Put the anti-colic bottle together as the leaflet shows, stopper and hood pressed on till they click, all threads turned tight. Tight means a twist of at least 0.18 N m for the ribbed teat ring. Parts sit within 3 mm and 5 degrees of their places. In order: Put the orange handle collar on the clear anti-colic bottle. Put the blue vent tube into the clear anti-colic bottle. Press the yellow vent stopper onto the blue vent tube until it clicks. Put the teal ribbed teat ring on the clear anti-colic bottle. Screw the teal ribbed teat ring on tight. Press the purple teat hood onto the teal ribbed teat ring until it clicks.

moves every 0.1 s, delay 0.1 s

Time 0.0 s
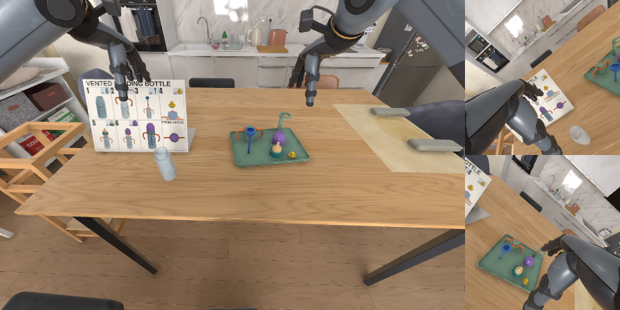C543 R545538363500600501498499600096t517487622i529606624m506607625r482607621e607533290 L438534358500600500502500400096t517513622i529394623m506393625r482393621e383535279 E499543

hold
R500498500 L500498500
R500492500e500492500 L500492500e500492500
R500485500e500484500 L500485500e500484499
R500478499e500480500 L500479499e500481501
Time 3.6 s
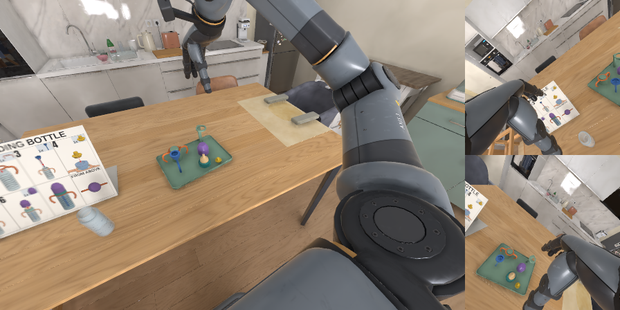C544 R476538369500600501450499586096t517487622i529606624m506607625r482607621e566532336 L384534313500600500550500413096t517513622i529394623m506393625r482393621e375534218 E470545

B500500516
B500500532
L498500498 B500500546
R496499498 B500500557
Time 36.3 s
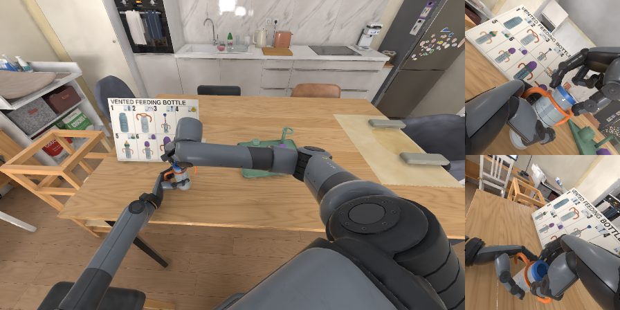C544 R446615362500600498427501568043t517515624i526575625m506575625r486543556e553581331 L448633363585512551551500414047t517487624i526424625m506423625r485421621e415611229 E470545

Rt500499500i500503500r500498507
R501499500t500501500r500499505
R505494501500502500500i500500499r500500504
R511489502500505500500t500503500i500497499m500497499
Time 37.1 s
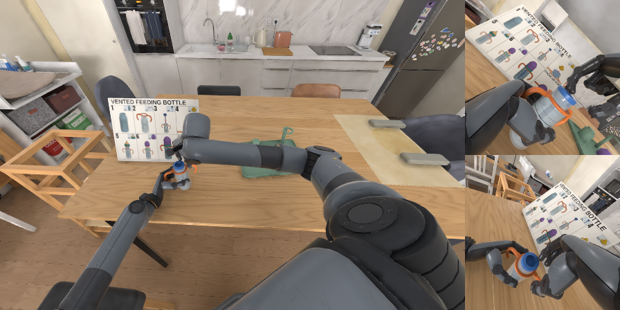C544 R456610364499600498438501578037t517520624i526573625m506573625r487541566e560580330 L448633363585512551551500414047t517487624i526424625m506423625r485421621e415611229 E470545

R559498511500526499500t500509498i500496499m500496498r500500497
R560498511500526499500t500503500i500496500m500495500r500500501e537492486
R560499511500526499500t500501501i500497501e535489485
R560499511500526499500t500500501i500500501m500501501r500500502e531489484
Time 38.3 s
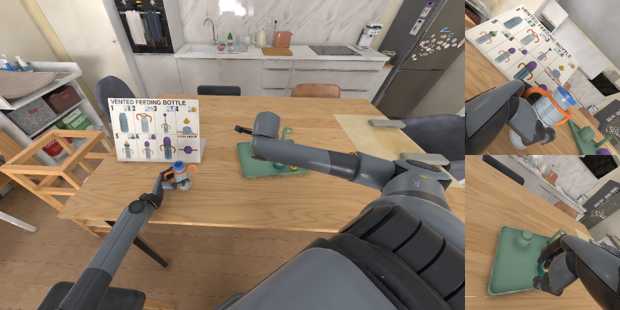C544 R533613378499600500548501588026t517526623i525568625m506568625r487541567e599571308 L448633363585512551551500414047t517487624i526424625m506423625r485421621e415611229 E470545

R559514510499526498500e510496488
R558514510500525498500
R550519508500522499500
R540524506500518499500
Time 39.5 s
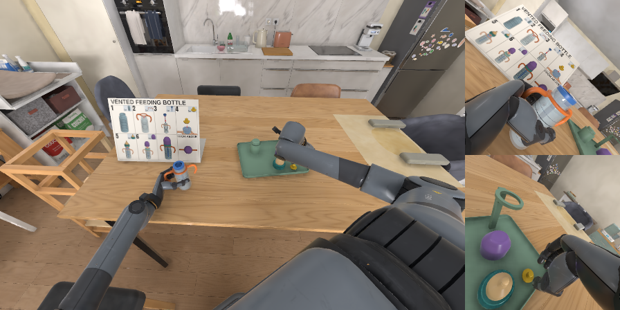C544 R571631386500600500589500546026t517525624i525568625m506568625r487541567e602576300 L448633363585512551551500414047t517487624i526424625m506423625r485421621e415611229 E470545

R499513503
R499518503
R499518503t500503500i500497500m500497500e496505502 Lt503483498r499502500
R499516501t500505500i500495500m500495500e497503502
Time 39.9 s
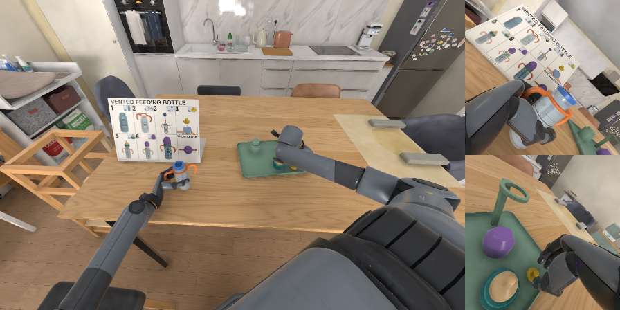C544 R571637387500600500589500546026t517525624i525568625m506568625r487541567e601578301 L448633363585512551551500414047t517487624i526424625m506423625r485421621e415611229 E470545

R500511500m500495500
R500506500t500504500i500495500m500495500
Rt500504500i500495500m500495500
Rt500504500i500495500m500495500
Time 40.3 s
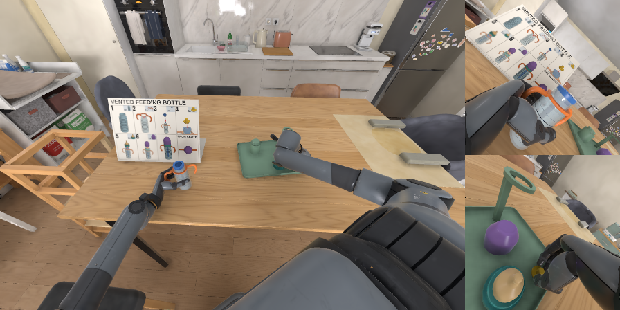C544 R571641387500600500589500546015t517531624i525562625m506561625r487541567e600579301 L448633363585512551551500414047t518487624i526424625m506423625r485422621e415611229 E470545

Rt500499500i500495500m500495500
Rt500499500i500499500m500495500
Rm500495500
Rt500502499i500498499m500499499
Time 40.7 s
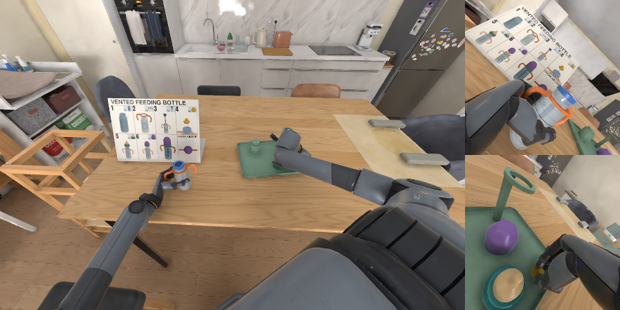C544 R571641387500600500589500546010t517530624i525559625m506555625r487541567e600579301 L448633363585512551551500414047t518487624i526424625m506423625r485422621e415611229 E470545

Rt500508498i500495499m500499499r500500499 Lt501483498i500509499r499502500
Rt501510497i500494498m500498498r500500497
hold
Rt501510497i499493498m500497498r500500497
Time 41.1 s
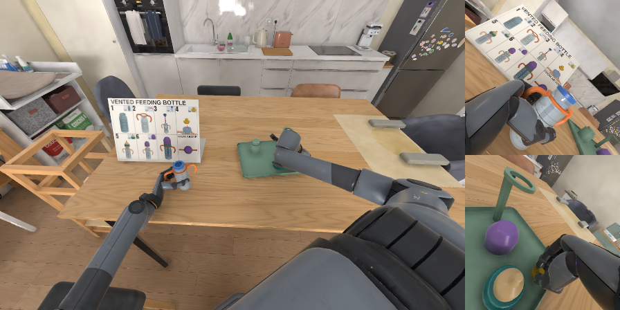C544 R571641387500600500589500546007t517533623i524557624m506555624r487541565e600579301 L448633363585512551551500414047t518487624i526424625m506423625r485422621e415611229 E470545

Rt501509498i500496499r500500497
R500499500m500497499r500500497
R501493500
R500485500r500500497
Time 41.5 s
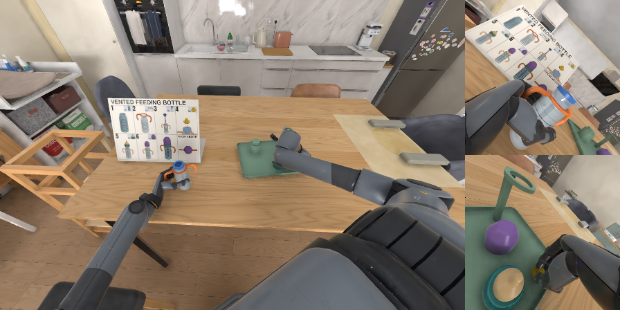C544 R571641387500600500589500546006t516533623i524557624m506555624r487541561e600579301 L448633363585512551551500414047t518487624i526424625m506423625r485422621e415611229 E470545

R496476499500498500500
R490469498500496500500 Lt500483498r499502500
R479468496500492500500r500501498
R467470494500488500500
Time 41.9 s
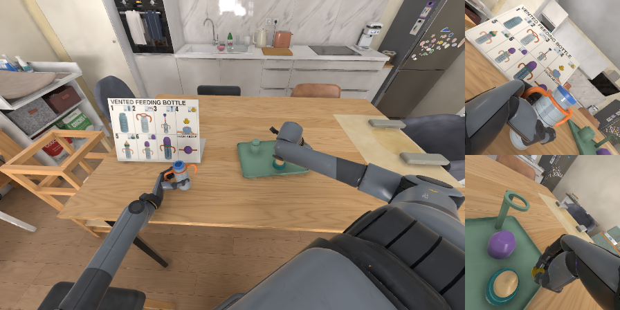C544 R568630386500600500587500550006t517533623i524557624m506555624r487541559e601576301 L448633363585512551551500414047t518487624i526424625m506423625r485422621e415611229 E470545

R456475492500484500500e498492509
R448480491500481500500r500501499e495494512
R445482490500479500500m500496498
R444482490499478501500t501510497
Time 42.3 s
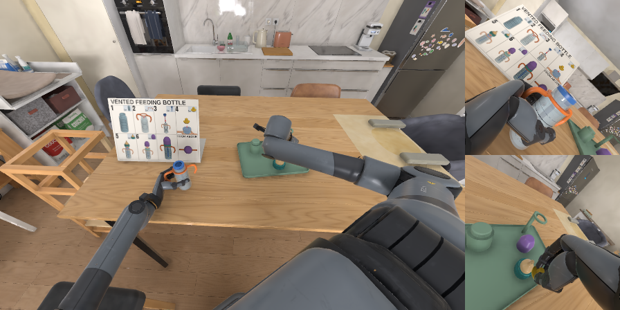C544 R548619383501600501571499570006t517533623i524557624m506555624r487542557e601573305 L448633363585512551551500414047t517487624i526424625m506423625r485422621e415611229 E470545

R443483490499478501500t501512496i500495498m500495497
R443483489500479501500m500495498
R443484489500479501500t502513496i500494498m500494498e481503519
R443485489500479501500e478503520
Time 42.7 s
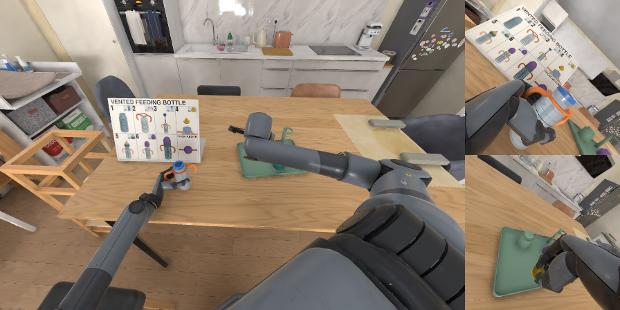C544 R523612378500600501544499590006t516533623i524557624m506554624r486542556e594575312 L448633363585512551551500414047t517487624i526424625m506423625r485422621e415611229 E470545

R443487489500478501500e475505520
R443491489500478501500e473507519
R442494489500478501500e471507518
R442495489500478501500
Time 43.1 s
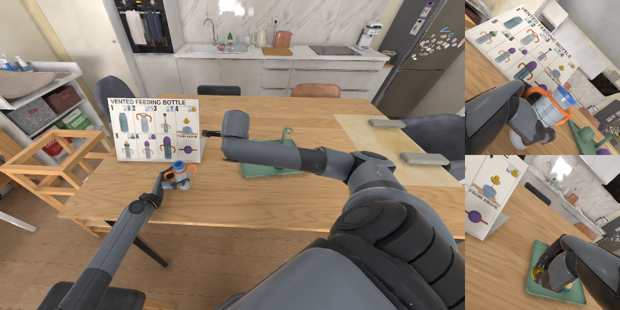C544 R498607372500600501512499599006t517533623i524556624m506554624r486542556e582576321 L448633363585512551551500414047t517487624i526424625m506423625r485422621e415610229 E470545

R442495489500478501500
R441496489500477501500
R442497489500478501500
R443497489500479501500e466499512
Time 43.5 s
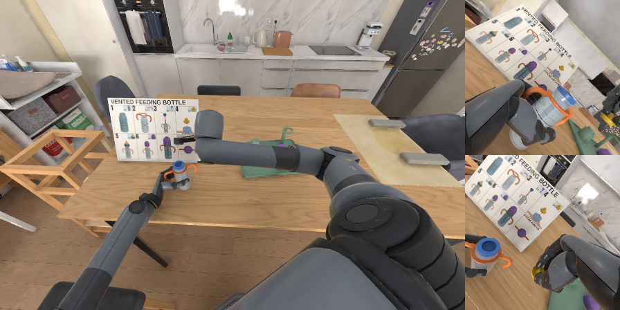C544 R472605367500600501478499598006t517533623i524556624m506554624r486542556e567579328 L448633363585512551551500414047t517487624i526424625m506423625r485422621e415610229 E470545

R448498490500480502500
R454500491500482502500
R467502494500487501500
R479504496500492501500
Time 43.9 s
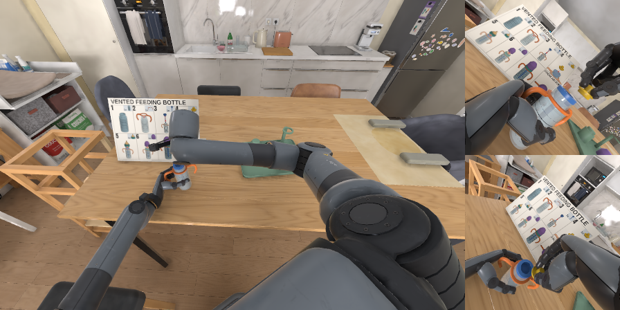C544 R450604363499600501451499587006t517533623i524556624m506554624r486542556e552579333 L448633363585512551551500414047t517487624i526424625m506423625r485422621e415610229 E470545

R490503498500496501500
Rt501509497i500496499m500497498
hold
hold
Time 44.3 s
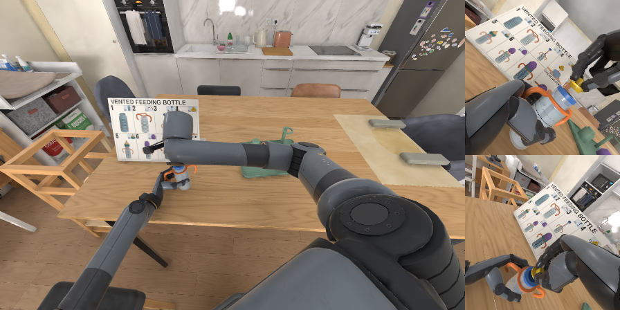C544 R446605362499600501447499585006t517533623i524557625m506554624r486542556e548579333 L448633363585512551551500414047t517487624i526424625m506423625r485422621e415610229 E470545

hold
R500501500
R500502500500500501500
R500503500501500502500
R500503499
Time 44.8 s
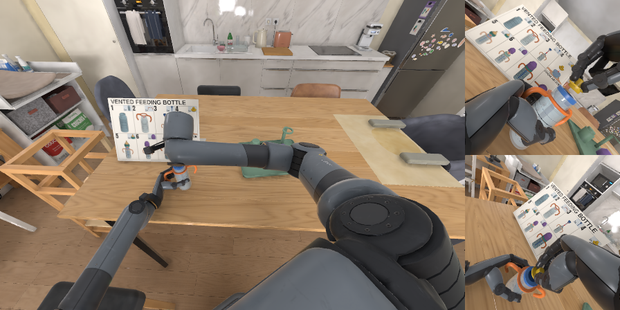C544 R446606362498600501447498585006t517533623i524557625m506554624r486542556e549579333 L448633363585512551551500414047t517487624i526424625m506423625r485422621e415611229 E470545

R501504499501500501500
R500505500
R500506500
R500505500
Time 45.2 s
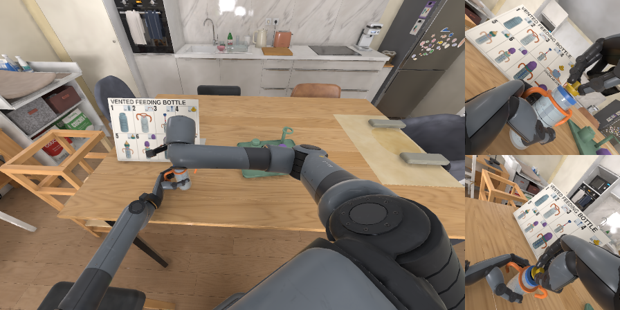C544 R446607362496600502447496585006t517533623i524557625m506554624r486542556e550581332 L448633363585512551551500414047t517487624i526424625m506423625r485422621e415611229 E470545

R500505500
R500505500
R500505500
R501505500
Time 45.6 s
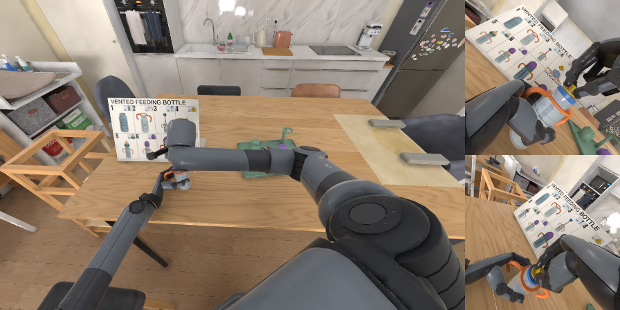C544 R446609362496600502447496585006t516533623i524556625m506554624r486542556e550581332 L448633363585512551551500414047t517487624i526424625m506423625r485421621e415611229 E470545

R500500500t501513497i500496499m500496499
hold
Rm500495498
Ri500495498
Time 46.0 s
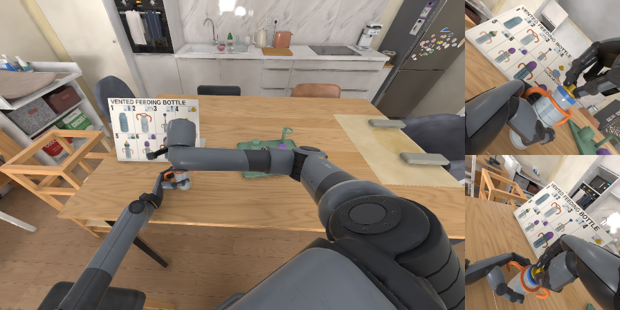C544 R446609362496600502447496585006t516533623i524557625m506554624r486542556e550581332 L448633363585512551551500414047t517487624i526424625m506423625r485421621e415611229 E470545

hold
hold
R501502500t501509497i500496499m500496498 Li500509499r499503499
R501504500
R500507500t501510497
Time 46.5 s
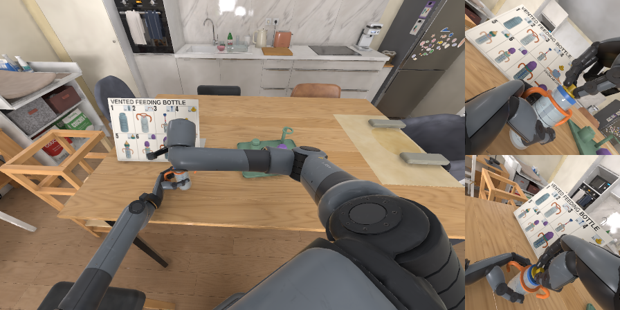C544 R446609362496600502447496585005t516534624i524557625m506554624r486542556e550581332 L448633363585512551551500414047t517487624i526424625m506423625r485421621e415611229 E470545

R500509500t501511496
R501511500t502513496i500495498m500495498
R501513500t502514496
hold
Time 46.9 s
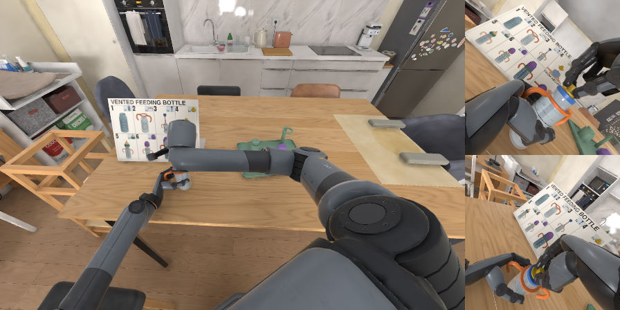C544 R446610362495600503447495584006t516533623i524556624m506554624r486542556e550582332 L448633363585512551551500414047t516487624i526424625m506423625r485421621e415611230 E470545

Rt502513496i500494498
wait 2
R501507500t501507498i500497499m500498499
R501502500t500501500i500501500m500500501
Rt500499500m500501500 Lt503484498i500509498r499503500
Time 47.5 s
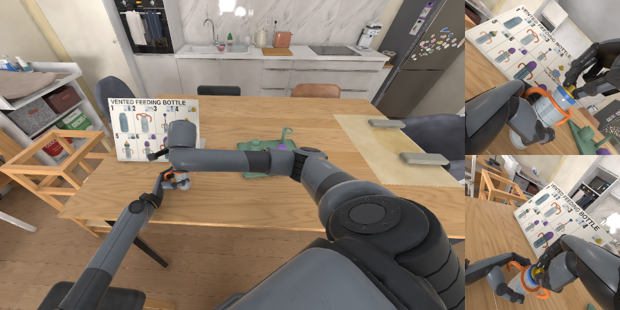C544 R446610362496600503447495585006t516533623i524556624m506554624r486542556e550582332 L448633363585512551551500414047t516487624i526424625m506423625r485421621e415611230 E470545

R500502500t500498500i500502500m500502500
Rt500497500i500502500m500503500
Rt500496500i500503500m500503500
Rt500492500i501510500m500512500r500499504
Rt501492500i501511501m500513501r500498506
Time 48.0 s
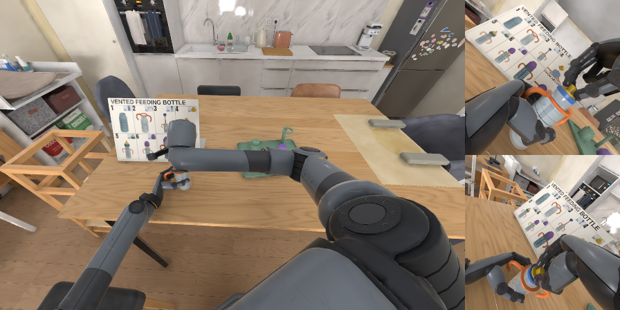C544 R446610362496600502447496585012t516529623i525559624m506557623r486542557e550582331 L448633363585512551551501414047t517487624i526424625m506423625r485421621e415611229 E470545

Rt501496500i501511501m500513501r500498507
R503498501t500502500i501508501m500508501r500499505 Lt501475495i499514497m500508498r499504499
R508493503500499500500i500501500r500500504 Lt502463490i499521495m500511497r500505499
R517489505500497500500t500496500i500504500m500505500 Lt503462489i499521495m500511497r500505499
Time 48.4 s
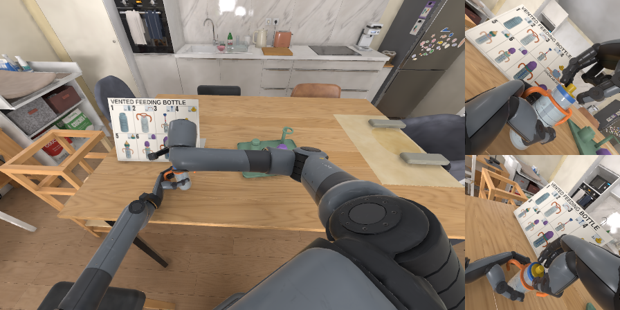C544 R447609362496600502447496584030t517525623i526571625m506571624r487540565e551582331 L448633363585512551551500414046t518486624i526424624m506423624r485422621e415610229 E470545

R530490508499496500500t500489500i501508500m500508500 Lt503461489i499522495m500512497r500505499
R542494511499494500500t500484500i501514500m500512500 Lr500505499
R553499514500492500500t500483500i501515500m500514500e554483489 Lr500505499
R559501516500491499500
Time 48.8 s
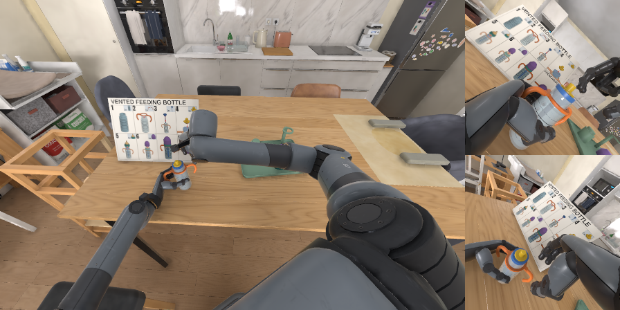C544 R462606366496600502440496580052t517513624i527582625m506582624r487540566e563579330 L448633363585512551551500414045t518485624i526424624m506423624r485422621e415610229 E470545

R560502516499491499500
R559502516499491500500
R559503516499491499500
R560506515500491499500
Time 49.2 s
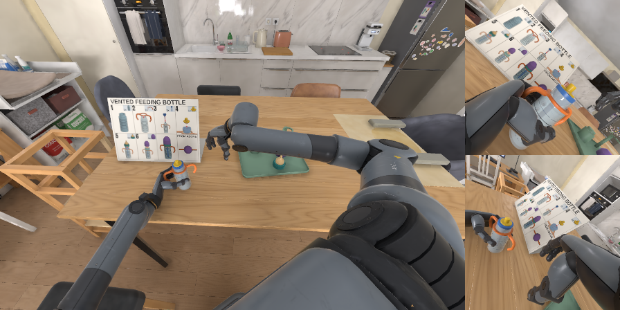C544 R488607373497600501429497571069t517504623i527589625m506589624r487540566e588567321 L448633363585512551551500414045t517485624i526424624m506423624r485422621e414610229 E470545

R559510515500492499500
R558513515499492499500
R557515516499492499500
R557517515500492499500
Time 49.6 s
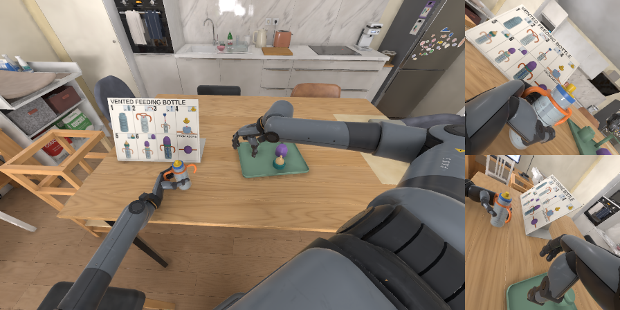C544 R514611380498600500420498560069t517504623i527589625m506589624r487540566e601550310 L448633363585512551551500414045t517485624i526424624m506423624r485422621e414610229 E470545

R558518515500491499500
R557518514500491499500
R555518513500492499500
R550517512499492499500
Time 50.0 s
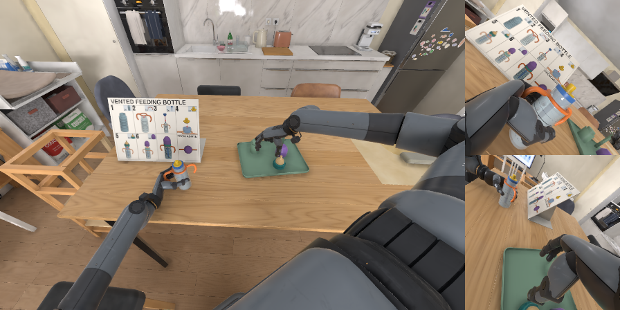C544 R539619387499600501413499550069t517504623i527589625m506589624r487540566e605541305 L448633363585512551551500414045t517485624i526424624m506423624r485422621e414610229 E470545

R541514510499493499500e502519498
R528509506500495499500
R513504503
hold
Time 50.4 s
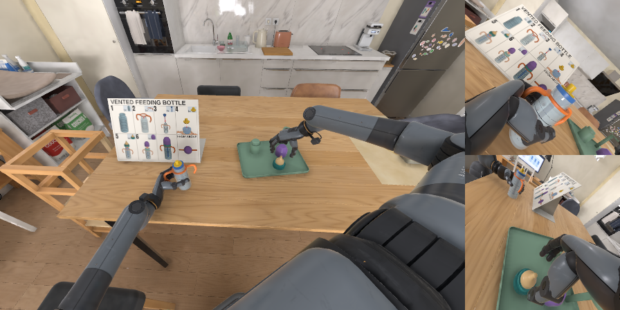C544 R555625391499600500409499542069t517504623i527589625m506589624r487540566e606549304 L448633363585512551551500414045t517485624i526424624m506423624r485422621e414611229 E470545

hold
hold
hold
R499506500
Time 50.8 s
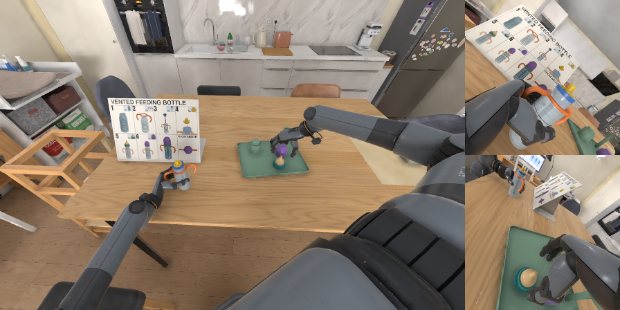C544 R555625391500600500409500542069t517504623i527589625m506589624r487540566e606550304 L448633363585512551551500414045t517485624i526424624m506423624r485422621e415611229 E470545

R499513501
R498518501
R498521501
R499523500
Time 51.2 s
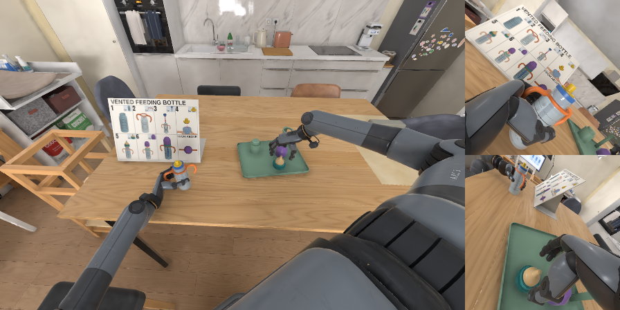C544 R554631391500600500409500542069t517504623i527589625m506589624r487540566e605554305 L448633363585512551551500414045t517485624i526424624m506423624r485422621e415611229 E470545

R499522501
R498520500
R499518500t500504500i500498500m500497500
R500514500t500506500i500495500m500495500
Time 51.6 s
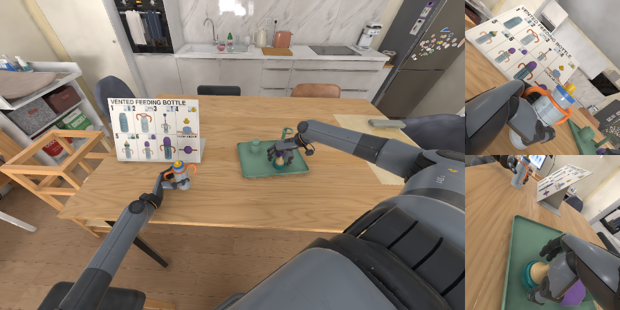C544 R554640392500600500409500542069t517504623i527589625m506589624r487540566e604561305 L448633363585512551551500414045t517485624i526424624m506423624r485422621e415611229 E470545

R500510500t500506500m500495500
Rt500505500i500495500m500495500
Rt500504500i500495500m500495500
Rt500504500i500495500m500495500
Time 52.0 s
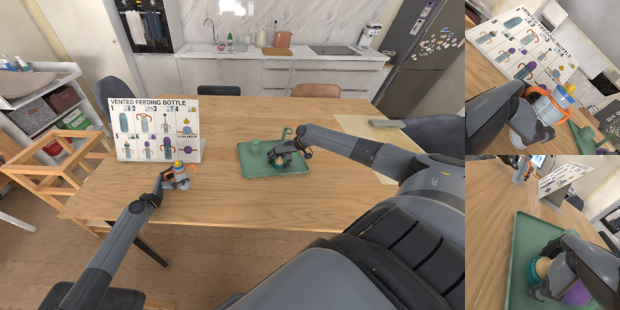C544 R554644392500600500409500542056t517511623i527584625m506583624r487540566e603564306 L448633363585512551551500414045t517485624i526424624m506423624r485422621e415611229 E470545

Rt500499500i500501500m500495500
Rt500504500i500499500m500499500
R500501500t501510500i500496500m500498500r500500498
Rt501515499i500494500m500496500r500500497
Rm500495499r500500497
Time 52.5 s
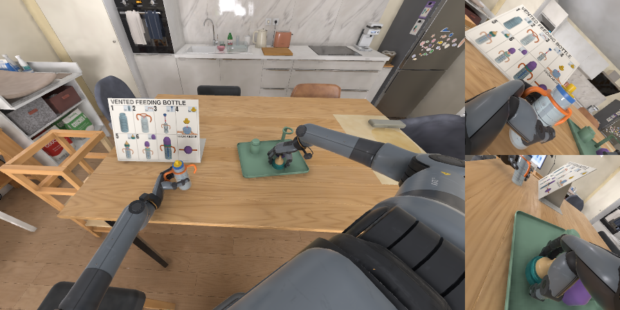C544 R554644392500600500409500542053t517512624i527582625m506581624r487540565e603564306 L448633363585512551551500414045t517485624i526424624m506423624r485422621e415611229 E470545

Rt501514499i499492500m500493499r500500497
Rr500500497
R499500500i499492499r500500497
R498495499499498500500
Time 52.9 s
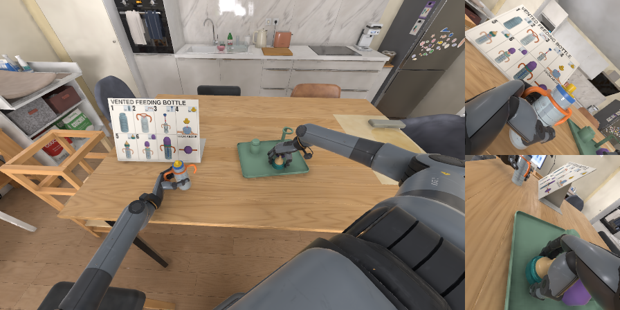C544 R554644392500600500409500542052t517512624i527582625m506581625r487540561e603564306 L448633363585512551551500414045t517485624i526424624m506423624r485422621e415611229 E470545

R495488498500496500500t501514498m500494499r500501497
R485480497500492500500
R474476494500487500500
R462473490500481500500r500501498e493495512
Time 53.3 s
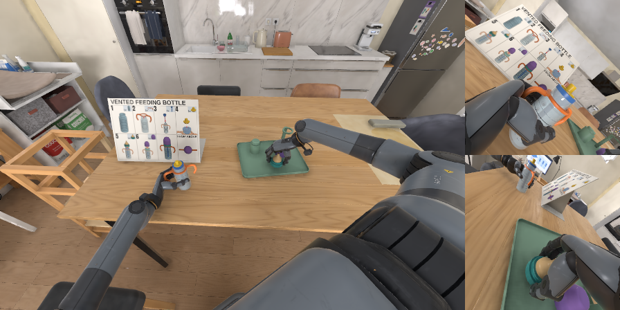C544 R549638391500600500406500533052t517512624i527581625m506580625r487541558e603563306 L448633363585512551551500414045t517485624i526424624m506423624r485422621e415611229 E470545

R454473488500476500500e488499517
R449472487500473500500
R447472486499473501500
R448472486499473501500
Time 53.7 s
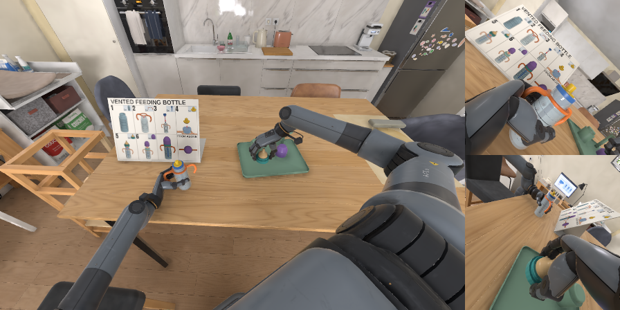C544 R529625385500600500400500497052t517512623i527581625m506580625r486542556e598562312 L448633363585512551551500414045t517485624i526424624m506423624r485422621e415610229 E470545

R447472486500472501500
R447473486500472500500
R446475486499472500500
R445478486499472500500
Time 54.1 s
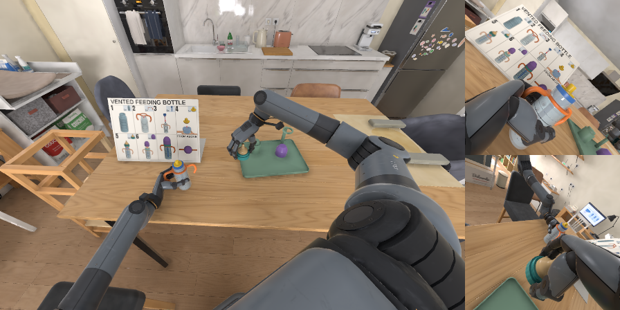C544 R506613378500600500410500455052t517512623i527581625m506580625r486542556e585567323 L448633363585512551551500414045t517485624i526424624m506423624r485422621e414610229 E470545

R444481485500471501500
R444483485500470501500e443497523
R443484485499470500500
R443485484500471500500
